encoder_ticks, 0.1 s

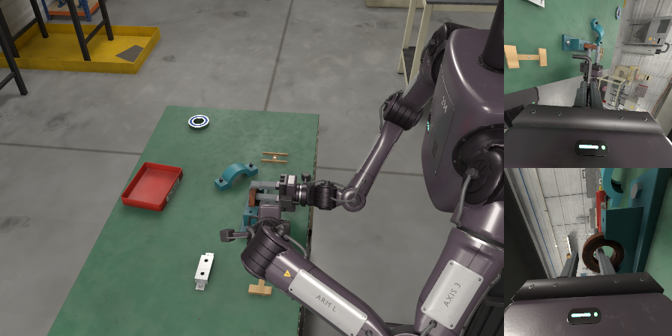R joints 13 31 -74 69 65 -2 -39, 540 -209 91, 100 0 0, 0 0 -100, 36. L joints 26 39 -31 103 -68 0 123, 462 37 240, 9 -81 -58, 2 -58 81, 6. Torso joints 911. Base. Camera 352 802 1076, 14 -74 -66, -99 -15 -4
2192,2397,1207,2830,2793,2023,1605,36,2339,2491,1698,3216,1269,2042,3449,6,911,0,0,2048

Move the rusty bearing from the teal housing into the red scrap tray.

2191,2397,1206,2831,2793,2022,1604,0,2339,2491,1698,3216,1270,2042,3449,0,911,0,0,2048
